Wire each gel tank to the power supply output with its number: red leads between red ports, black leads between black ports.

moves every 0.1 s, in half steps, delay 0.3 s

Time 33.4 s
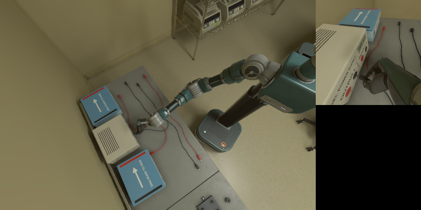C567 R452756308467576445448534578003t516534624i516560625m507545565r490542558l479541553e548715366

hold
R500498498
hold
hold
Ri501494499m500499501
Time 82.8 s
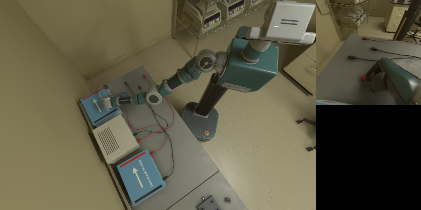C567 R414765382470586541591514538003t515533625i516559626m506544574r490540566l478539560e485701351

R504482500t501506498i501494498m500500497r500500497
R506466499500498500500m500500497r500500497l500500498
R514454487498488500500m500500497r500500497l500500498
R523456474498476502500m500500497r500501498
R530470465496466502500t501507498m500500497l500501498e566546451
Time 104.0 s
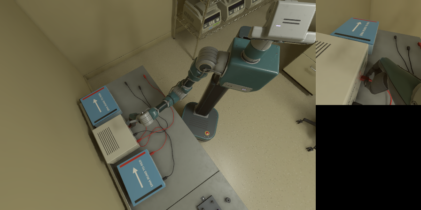C567 R437756320467585459454523586001t514536623i516558625m507545562r490543556l478542551e525733370

hold
hold
R499498494
R504498498
R506498499
R508498499t505521492i504478490
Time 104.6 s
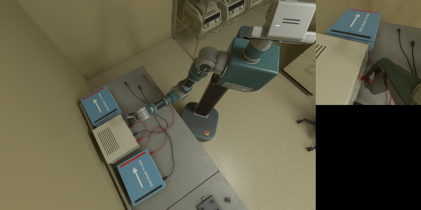C567 R437756320473583451456535583001t511535623i516557625m507545562r490543556l478542551e526733370

R504498498t502509498i502491497
R502498496t499500500i499500500
Rt499499500i499501500
R502498498t499498500i499501500
Rt500497499i500501499
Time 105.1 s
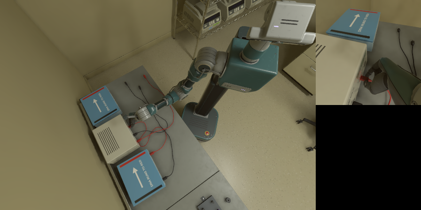C567 R438757320472582451456534583002t514534624i517558625m507545562r490543556l478542551e527734371

R504498500t500495500i500504499m500500501
R508490503t501492500i499509499m500500502r500499502l500499501
R511480507t502493501i499510500m500499507r500498506l501498505
R519468512i499506501m500499505r500498505l501497505
R524460517i500501501m499500506r500497505l501498506e500500514
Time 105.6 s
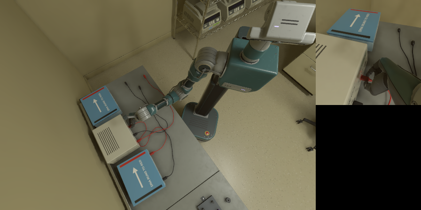C567 R438756320472582450455535583007t512531623i516562625m507545562r490543556l478542551e527734370

R521470512m499500506r500499505l500500503
Rt501500500m500500502l500500503
R504498500m500500502r500501503
Rm500500502
R502498502l501500501
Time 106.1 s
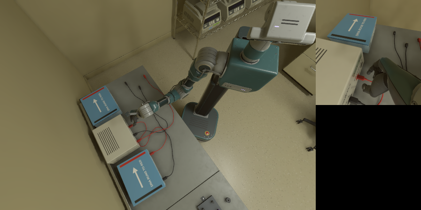C567 R442749323472582450455534583018t514524624i515570626m506544571r490539563l479539557e528734373

R495498522504512502500
R489496547507526505500
R485496561511536505500
R485498563511538505500
R483498560511538507500
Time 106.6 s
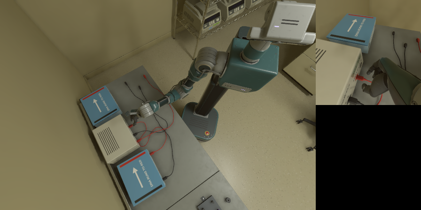C567 R441749324470583452458533584017t515524624i515570626m506544574r490540566l479539559e528734373

R483498560511536507500e486496500
R483498562511536505500
R483498564511538505500
R483498560511538505500
R481498558511538505500e489496471
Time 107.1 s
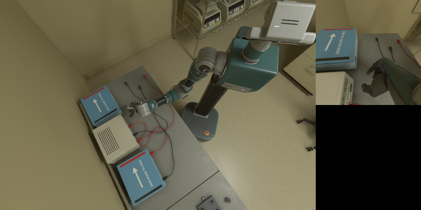C567 R436749341453584473487523596017t515524624i515570626m506544574r490540566l479539559e527734372

R481498560511538507500e493496453
R483498560511536507500e494494445
R483498560513536506500e489490442
R481498560513538506500e478484445
R481498560511538505500e469482458
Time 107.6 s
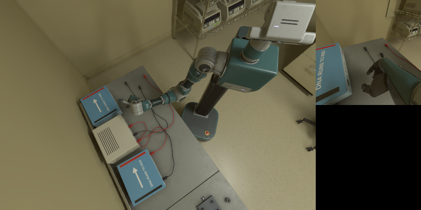C567 R430749359444583500520514597017t515524624i515570626m506544574r490540566l479539559e524733366

R479498562511536507500e462478465
R479498562511536507500e456476477
R481498562511538507500e449470484
R481498562511538505500e443466485
R481498562511536505500e438464497
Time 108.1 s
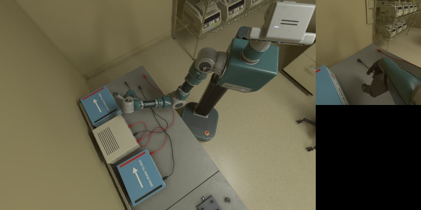C567 R425749376445579527551505586017t515524624i515570626m506544574r490540566l479539559e518729354

R481498556511532505500e441466509
R484496549509528505500e445464508
R490498537506522505500e456468501
R495498524504516502500e466474500
R498498514e480484502
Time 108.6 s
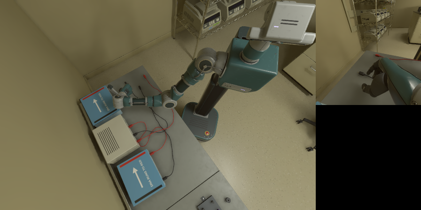C567 R420749393455572552576500565017t515524624i515570626m506544574r490540566l479539559e504721352

hold
hold
hold
R509524525500498500500
R515550548500496500500
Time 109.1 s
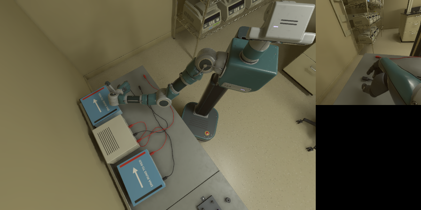C567 R418749399460570560583500556017t515524624i515570626m506544574r490540566l479539559e498716352

R516562550500494500500
R514556538
R510546521
R507536509
R504526500
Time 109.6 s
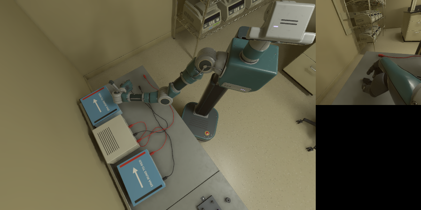C567 R420759407459570559581500558017t515524624i515570626m506544574r490540566l479539559e500719357

R504516500
R502506500
hold
hold
R502502500t498502500i499496499
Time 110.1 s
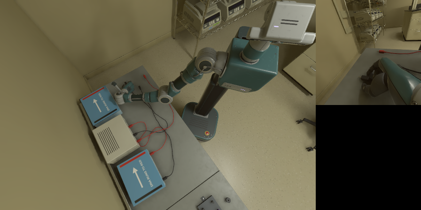C567 R421766409458569559581500558017t516524624i515570626m506544574r490540566l479539559e501720359

R502498498498502500500t499504500i500494499
hold
R504498498500502500500t499504500i500496500
R504498500t499504500i500497500
Rt499504500i500497500
Rt498504500i500496500
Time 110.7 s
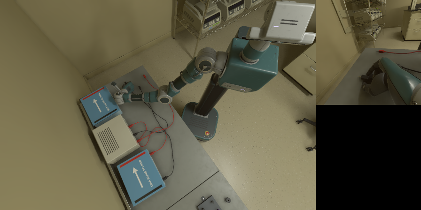C567 R420766408459570559582500557012t516527624i516565625m506544574r490540566l479539559e500719359

Rt499505500i500496500
Ri500496500
Rt499505500i501496500
Rt499501499i500499500
R504496502t499507498i501495498m500500499r500500499
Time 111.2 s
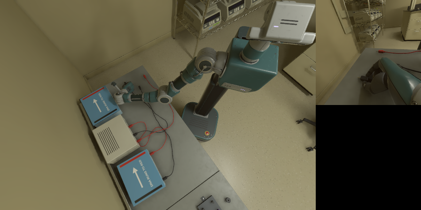C567 R420766408459570559582500557005t516532625i516560625m506544574r490540566l479539559e500719359

R504484502t500512496i502490496m500500497r500500497l500500497
R504468498500498502500t500508498i501493498
R505456489498488502500t501506498i501495498m500500497r500500497
R508454479494476501500m500500497r500500497l501500498
R511466471492468501500t501506498i501494498m500500497l501501498
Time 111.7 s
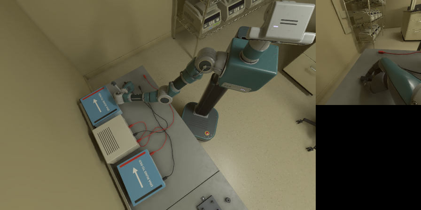C567 R421764408459570559582500557002t515534624i516558625m506544572r490540564l479539558e500719359

R512482467492466501500m500500497r500500497l500501498
R510494467492464503500t501508498i501493498m500500497r500500497l500500498
R510496469490464503500t501505499i500495499m500500497r500501498l500500498
R510494469490464503500t501506498i500494498m500500497l500501498
R510492467492462503500t501505499
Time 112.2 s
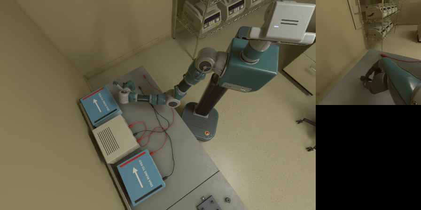C567 R422756401446572543566505575002t516534624i516559625m506544568r490540560l479540554e512726355

R510494467492462501500r500502499
R510494467490464501500i501495499
R510494469490464503500t501506498m500500501
R510494469492464503500
R510494469492462503500
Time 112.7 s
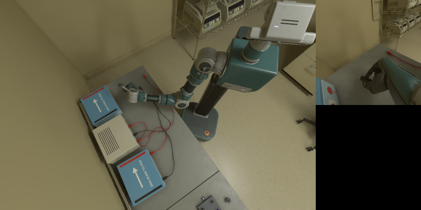C567 R423755391435574516537513592003t516533624i516558625m506544565r490542558l478541552e527732355

R508494469490462501500
R508494469490464501500
R508494467490464501500
R508494469490462503500e522506539
R508494469490462503500i501493498e517506544
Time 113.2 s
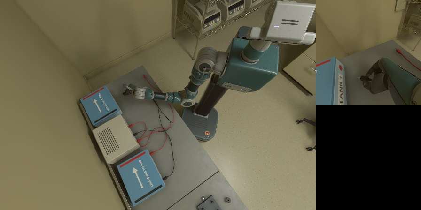C567 R425753381433573487504521598002t516534624i516559626m506544565r490542558l478541552e537735359

R508496469490462503500t501507498i501492497m500500499e513504544
R506496466490464501500t501509498i501490497m500501498r499500499e509502541
R506498466490464501500t501510497i501489496l500501499
R502504466490464501500t501512497i502488496r500501498
R497520471492472501500t501513496i502487495m500500499
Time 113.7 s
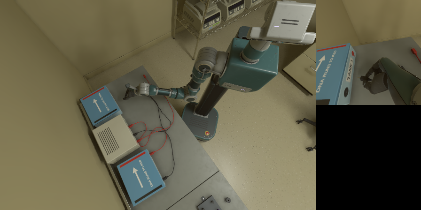C567 R426752371441569459471529591002t517534624i516559625m506544565r490542558l478541552e543737368

R493532477496482502500
R494524485498490502500t501511497i502489496
R495508491t500506498i501494498
R496500498t501505499i501495499m500500501
Ri501495498r500499501l501499501
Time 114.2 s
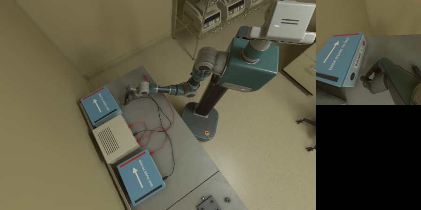C567 R426757363453566441450534579002t517534624i516558625m507545563r490543556l478542551e543737376

hold
R502498500t500505499m500500501
hold
hold
R491500495502500498500
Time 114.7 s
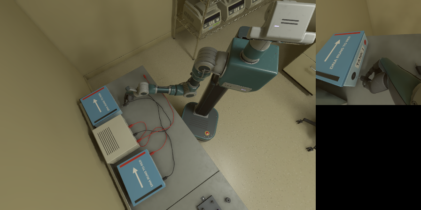C567 R425757362453565441449534579003t517534625i516559625m507545564r490542557l479541552e542736376

R481502490503500494500
R481502490
R489500493
R494498495
R496496498
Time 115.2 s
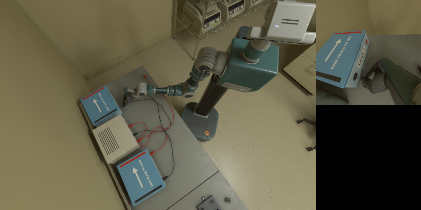C567 R422757361455567441450535579003t517533625i516558625m507545564r490542557l479541552e539736375

R496498498
hold
Rt501506498r500500501l500500501
hold
hold
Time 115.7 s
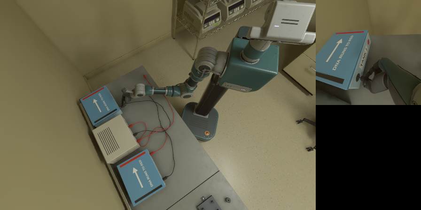C567 R420757360455567441450535579003t516534625i516558625m507545564r490542557l479541552e537736374

R496498500489498491500t502507498i501493498
R492500499476498481500t502511497i501490497r499500499l500500499
R490500499469498476500t502512496i502488496m500500499
R492500497470498480500t502515495i502486495r500501498e461490510
R493498493492498497500t503517494i503483493l500501499e483496506
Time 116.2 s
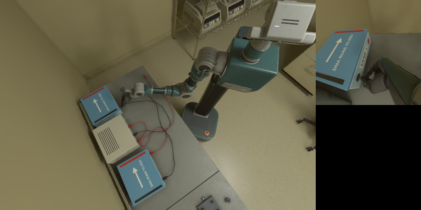C567 R420757360458566438451541577002t516534624i516558625m507545564r490542558l478541553e535736374

R497496490519500512500t502514495i503485494m500500499e508502499
R500494486530500522500t503516494i503483493
R498496486534500522500t503519493i503481492
R498498486533500524500t504521492i504478491
R498498486533500524500t505524490i505476489
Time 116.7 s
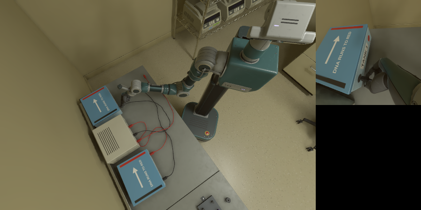C567 R418757359461564434452547574001t516536624i516558625m507545563r490543556l478542551e530734376

R498498486533500524500
R496498485528500521500
R493498489505498507500
R491500493481498490500
R488500497470500480500
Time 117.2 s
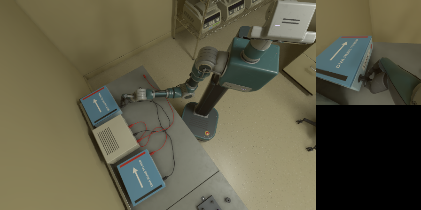C567 R418757359448573455446513583001t515535624i516558625m507545563r490543556l478542551e538736373

R489500495466500478500
R489500493466500478500
R491500491466500480500
R491500489466500480500e463492506
R489500489470498482500
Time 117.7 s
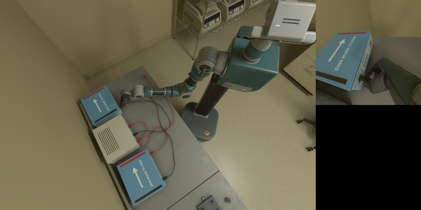C567 R418757359456569442449535579001t515535624i516558625m507545563r490543556l478542551e534735374

R489498489492498497500
R495496489515500510500
R497496488517500512500
hold
hold
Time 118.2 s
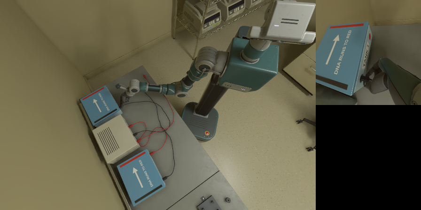C567 R417758358464562430454554571001t515535624i516558625m507545563r490543556l478542551e528734375

R498498496
R504498498
R506498499
R506498499t504519493i504482492
Rt501506498i501493498
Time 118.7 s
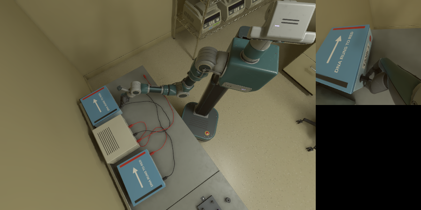C567 R417758358462564433453548574001t516535624i516558625m507545563r490543556l478542551e530734375

R502496498t499499500i499500500
R500496498t498498500i498501500
Rt499498500i499501499
R504498500t500498500i500501499
R506496501t500494500i500505500m500500502r500499501l500499501
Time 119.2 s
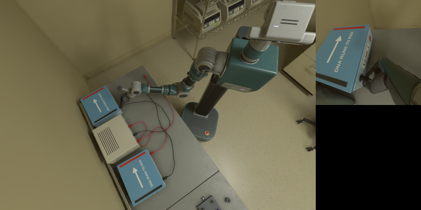C567 R418757358461564433452548574003t517534624i516560625m507545563r490543556l478542551e531735375

R508488503t499492500i499509500r500500503l500500503
R511478507i499509500m500499507r500498506l500499504
R521466512i500504500m500499504r500499503l501498506
R524462517m500499508r500497504
R519474512r500498503l500500502
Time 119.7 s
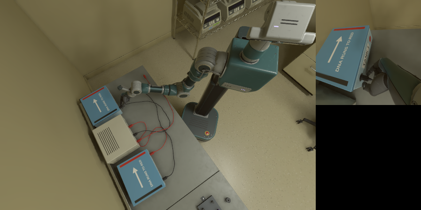C567 R418756358461564433452548574014t516527624i515567625m507545565r490543558l478542553e531735375

Ri500499500l500500502
Rr500500502
Rr500501502l501499502
Rm499500501
hold
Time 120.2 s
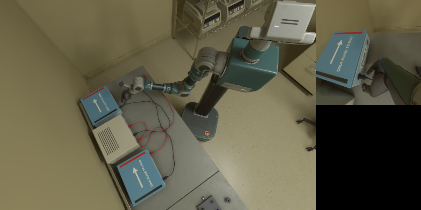C567 R422750361461564433452548574016t516525624i515570625m507543573r490539564l478540558e533735377

R508498503504508500500
R519496510508520501500
R528496515512530499500
R530496518514534500500
R528496517514534500500
R528498517514534500500
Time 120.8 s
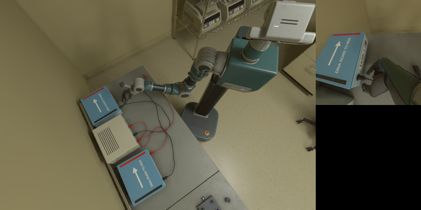C567 R423750362457566438457546578016t516525624i515569625m506543574r490540566l479539560e535736375

R526498517512534501500
R528498517512534499500e513500473
R528496517514534500500
R526496517514534500500
R526496517514534500500
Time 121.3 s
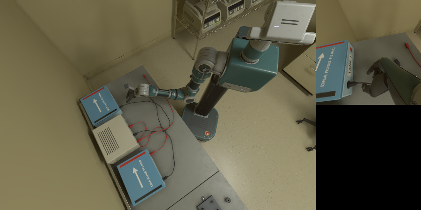C567 R430750368442572462484535592016t516525624i515569625m506543574r490540566l479539560e541736365

R526498517514534500500
R526498517514534500500
R526498517514532500500
R526498517514532500500
R526498517512534499500
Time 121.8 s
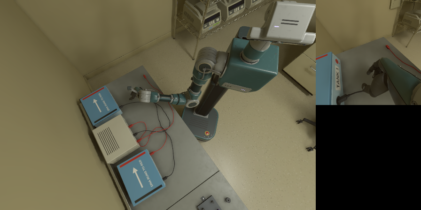C567 R437749373435575491514524596016t516525624i515569625m506543574r490540566l479539560e544736357

R524498517512534499500
R524498519514534502500e485494488
R524498519514534502500e483496490
R526498519514534500500e481494488
R524498517512532499500
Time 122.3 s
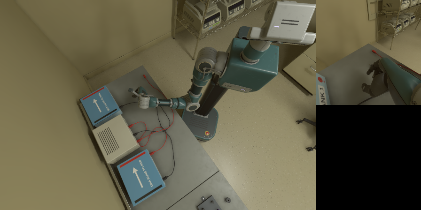C567 R444749379437575520543512589016t516525624i515569625m506543574r490540566l479539560e543734351

R520498514510528499500
R515498512508522499500
R511500509506516501500
R507500507504510500500
hold
